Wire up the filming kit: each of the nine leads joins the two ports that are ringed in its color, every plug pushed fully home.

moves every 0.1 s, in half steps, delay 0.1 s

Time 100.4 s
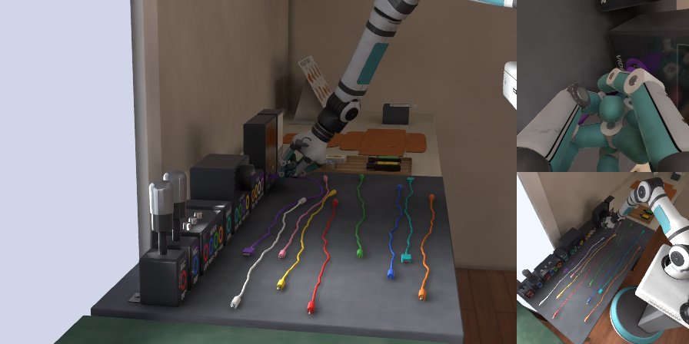C512 R520614780441580511493481598013t500514623i508493644m504509643r516489602l522508579e598480733

R488494500500498502500i521508507m521506507
R500496500i524509507m524507507
R508498499
R506496499
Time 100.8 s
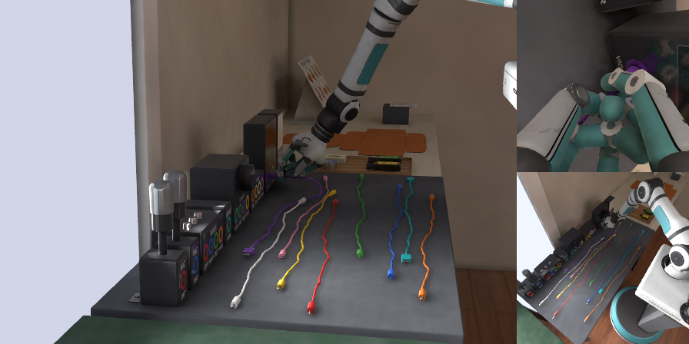C512 R520614780441580511493482598016t500515623i513496647m508511646r516489602l522508579e598480733

hold
hold
hold
R496492501
R502492500
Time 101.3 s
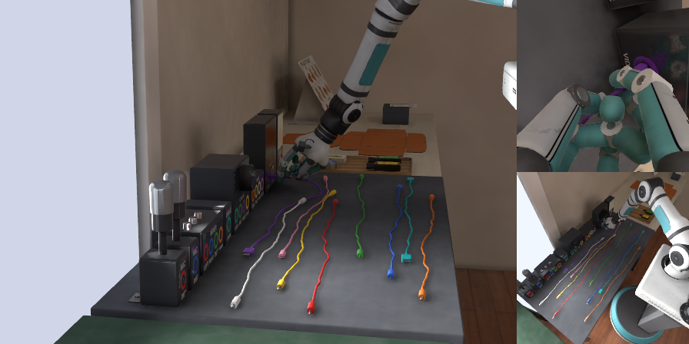C512 R522615780441580511493482598020t500515623i520498649m515513649r516489602l522508579e599480734

R502492500
hold
hold
hold
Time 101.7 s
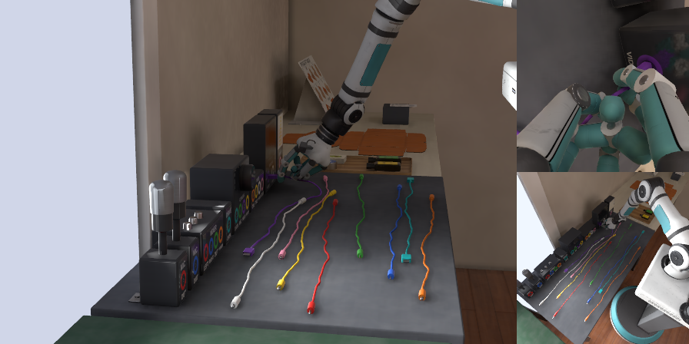C512 R523616779441580511493482598023t500515623i524500650m519514650r516489602l522508579e599479734

R500490500
R504490499
Rt500513477i506502501m506501501
Ri501501500m501499500
Ri499500499m499499499
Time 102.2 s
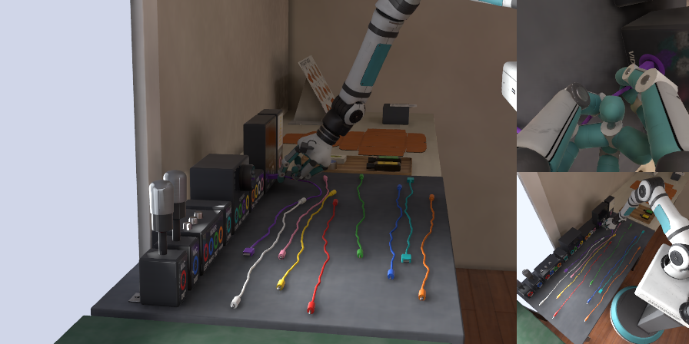C512 R523616779442580511493482598024t500515623i526500651m521515651r516489602l522508579e599479734

R502488500i498500499m498499499
Rt500513478i508497501m505507501
Ri513497501m509510501
Rt500513477i513499500m510509500
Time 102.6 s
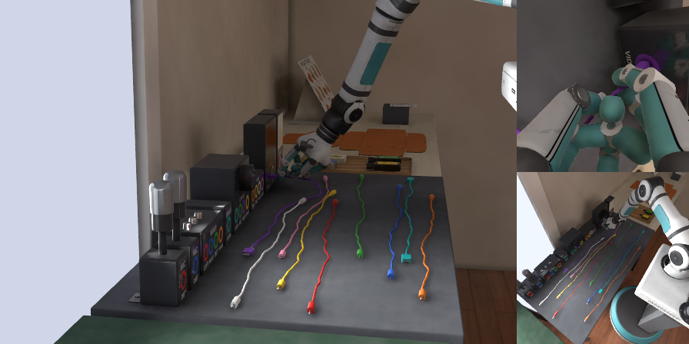C512 R523614780441580511493481598024t500515623i526497650m519517650r516489602l522508579e600478734

Ri515500500m511510500
Ri516501501m512510501
Ri516502503m509506503
Rt500513478i510505503m500498503
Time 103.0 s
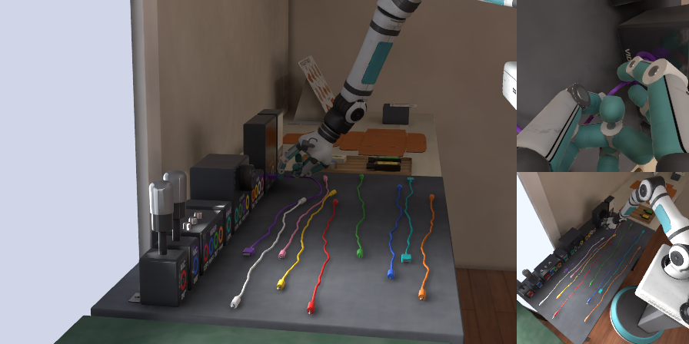C512 R524614780441580511493481598033t500515623i531496648m529526650r516489602l522508579e600478734

Ri504508502m493494500
Ri500510501m492493499
Rt500513477i499510501m490491497
Ri502509501m488487495
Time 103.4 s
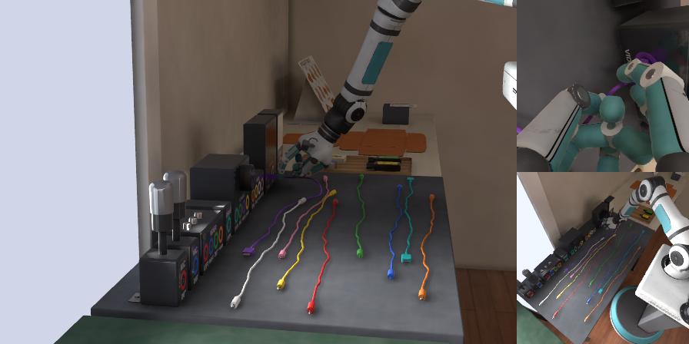C512 R524614779440580511492481598032t500515623i528498650m527525652r516489602l522508579e600478734

Ri508506502m488484494
Rt500513478i513503502m493485494
R500500500i518500502m502496500
R508490499i516499501m510503503
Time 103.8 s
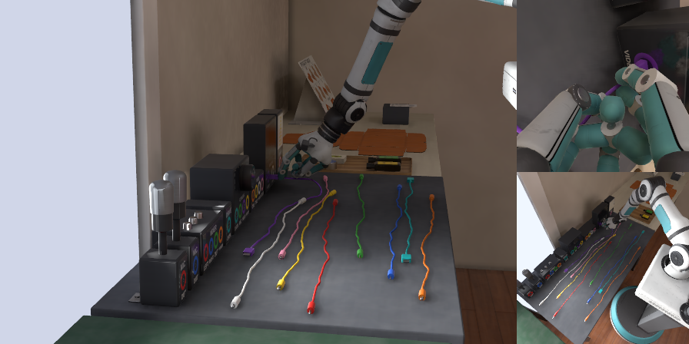C512 R524614779440580511493481598021t500515623i526500651m515513648r516489602l522508579e600478734

R514478497t500513477i514500500m517511504
R513470504501500506500i514498500m513512504
R514470512502500512500i501495499m501508500
R511476516503500514500i494493498m494507498
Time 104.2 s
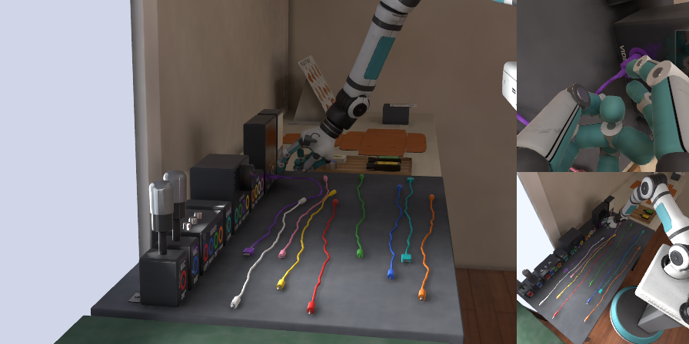C512 R525610780439578511493481598032t500515623i540499651m529521652r516489602l523508578e601474734

R505482513502500512500t500512478i492493497m494506498
R501490508i494495497m495504498
R502496502m497501497
hold
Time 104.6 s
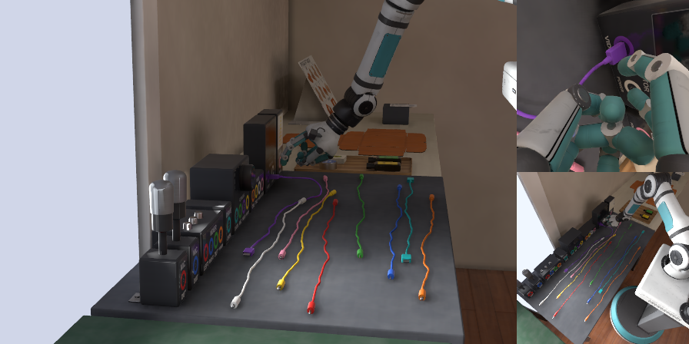C512 R526606783433573512494479598032t500515623i533491648m523528650r516489601l523508578e604473736

Rt500513477i500499499m499500498
R502498498500502502500
R506498499500506502500
R510498500500512500500
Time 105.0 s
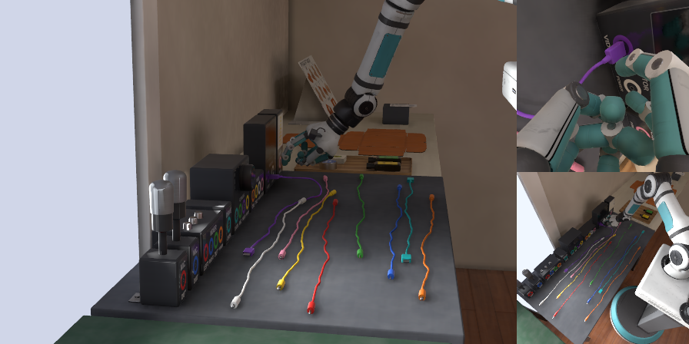C512 R526606783433573514497479598030t500515624i532489647m520528647r517489601l523508578e604473736

R517496503500520500500
R523494504500528502500
R527494505500532502500
R528494507500536502500
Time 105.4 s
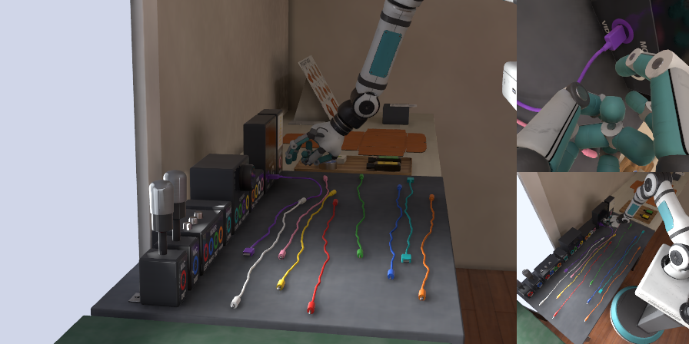C512 R531606785436572526515479597030t500515624i533489647m520528647r517489601l523508578e604470734

R526496507500536502500
R526496507502536502500
R526494509502538502500
R524496508502538500500
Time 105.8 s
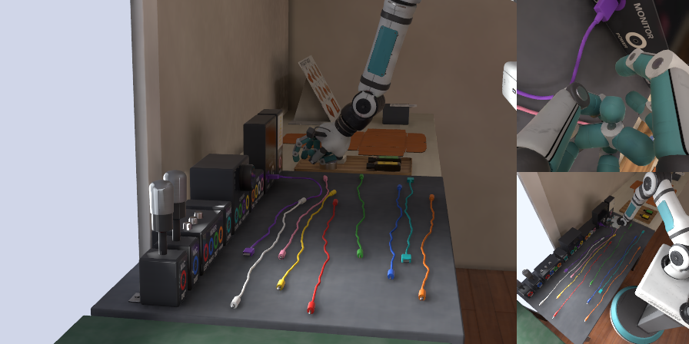C512 R537605787445571543541479589031t500515623i533489647m520528647r517488601l523508578e602467731

R520498510502538500500
R520498510500538502500
R518498511500538502500
R514498512502538500500
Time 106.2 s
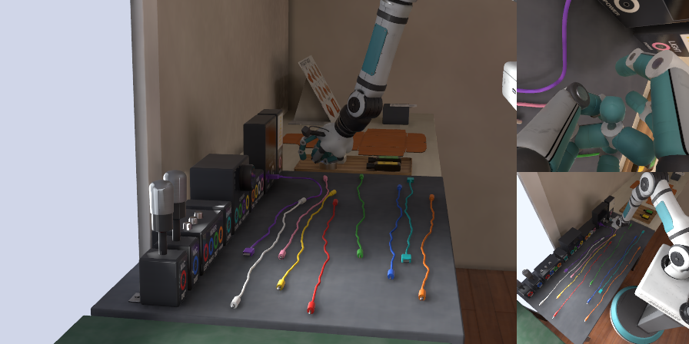C512 R541605790458571557564479574031t500515623i533489647m520528647r517488601l523508578e599467727

R510500512502538500500
R511500514502538502500
R509500515502538502500
R507502515502538500500
